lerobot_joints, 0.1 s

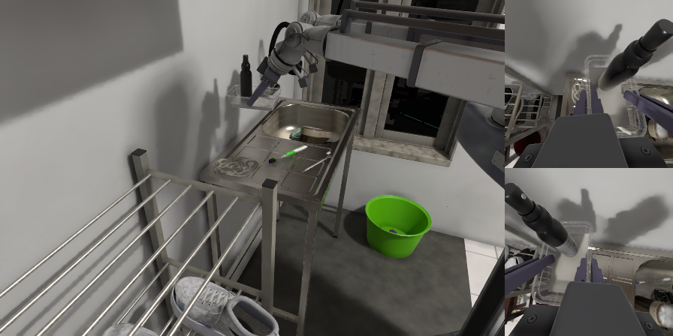R joints 61 87 72 28 -66 -35, 461 -694 1019, 57 -15 -81, -47 -86 -18, 7. L joints -63 187 188 -14 -56 42, 508 -617 1019, 43 -40 -80, -47 -86 18, 8. Torso joints 722. Camera 690 312 1387, -16 -83 -54, -98 20 -1
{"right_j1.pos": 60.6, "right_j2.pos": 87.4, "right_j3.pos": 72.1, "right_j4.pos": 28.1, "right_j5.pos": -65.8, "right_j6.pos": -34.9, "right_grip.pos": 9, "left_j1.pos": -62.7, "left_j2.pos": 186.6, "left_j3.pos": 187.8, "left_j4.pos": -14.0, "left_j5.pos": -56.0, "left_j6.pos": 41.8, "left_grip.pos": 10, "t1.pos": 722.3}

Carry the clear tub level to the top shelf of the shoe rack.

{"right_j1.pos": 55.5, "right_j2.pos": 72.9, "right_j3.pos": 57.8, "right_j4.pos": 25.6, "right_j5.pos": -63.1, "right_j6.pos": -29.6, "right_grip.pos": 6, "left_j1.pos": -59.1, "left_j2.pos": 172.8, "left_j3.pos": 174.0, "left_j4.pos": -11.1, "left_j5.pos": -55.4, "left_j6.pos": 36.2, "left_grip.pos": 10, "t1.pos": 722.5}
